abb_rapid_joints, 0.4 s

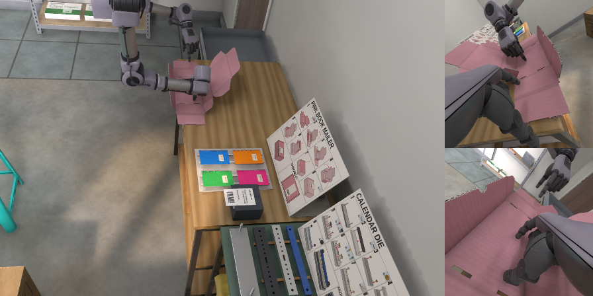R joints -3 -5 84 -148 81 86, 344 -31 817, 0 0 -100, 3 100 0, 45, tips 15 5 124, 24 87 126, 5 43 74, -11 40 66, -27 38 60. L joints -9 28 84 -105 72 87, 342 241 856, 3 -13 -99, -23 96 -13, 72, tips 15 13 123, 26 -105 125, 5 -43 74, -11 -40 66, -27 -38 60. Torso joints 578. Base. Camera 60 -1477 2039, 22 64 -73, 97 -17 14
T_ROB_R: MoveAbsJ [-3.5,-5.5,83.7,-148.3,80.9,86.0], vmax, fine, tool0;
T_ROB_R: g_MoveTo 45.1;
T_ROB_R: Set_thumb [15.5,5.1,124.3];
T_ROB_R: Set_index [24.1,87.0,125.8];
T_ROB_R: Set_middle [5.0,43.5,74.3];
T_ROB_R: Set_ring [-11.3,40.1,65.9];
T_ROB_R: Set_little [-27.0,37.6,59.6];
T_ROB_L: MoveAbsJ [-9.4,27.8,84.0,-105.2,72.2,87.0], vmax, fine, tool0;
T_ROB_L: g_MoveTo 71.9;
T_ROB_L: Set_thumb [15.4,12.8,122.8];
T_ROB_L: Set_index [25.8,-104.7,124.6];
T_ROB_L: Set_middle [5.0,-43.5,74.5];
T_ROB_L: Set_ring [-11.3,-40.1,66.0];
T_ROB_L: Set_little [-27.0,-37.5,59.9];
Set_torso [578.5];
Set_base [0.0,0.0,0.0];

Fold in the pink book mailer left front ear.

T_ROB_R: MoveAbsJ [-4.1,-6.2,83.4,-151.1,79.9,86.0], vmax, fine, tool0;
T_ROB_R: g_MoveTo 47.4;
T_ROB_R: Set_thumb [15.6,5.0,124.3];
T_ROB_R: Set_index [24.2,91.0,125.6];
T_ROB_R: Set_middle [5.0,42.8,74.3];
T_ROB_R: Set_ring [-11.3,40.0,65.2];
T_ROB_R: Set_little [-27.1,36.9,59.6];
T_ROB_L: MoveAbsJ [-29.3,38.0,97.5,-97.7,59.6,88.1], vmax, fine, tool0;
T_ROB_L: g_MoveTo 71.7;
T_ROB_L: Set_thumb [15.3,12.7,122.8];
T_ROB_L: Set_index [26.1,-105.0,124.5];
T_ROB_L: Set_middle [5.0,-43.5,73.9];
T_ROB_L: Set_ring [-11.2,-40.1,65.9];
T_ROB_L: Set_little [-26.9,-37.5,59.8];
Set_torso [577.7];
Set_base [0.0,0.1,0.0];
